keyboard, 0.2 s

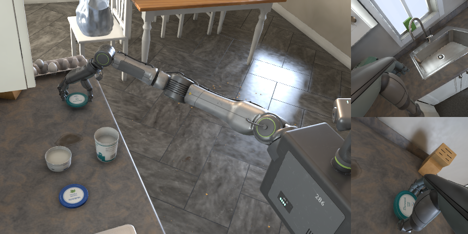R -301 1030 1272, -2 100 0, -100 -2 -6, 91, tips 18 2 148, 25 110 149, 4 111 149, -15 105 145, -33 107 130. L 382 744 192, 0 100 0, 92 0 39, 114, tips 18 13 147, 25 -124 148, 5 -124 149, -15 -125 145, -33 -123 122. Camera 1073, 8 65 76, 99 -12 0

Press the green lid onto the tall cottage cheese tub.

R> d17 r28 s26 x15
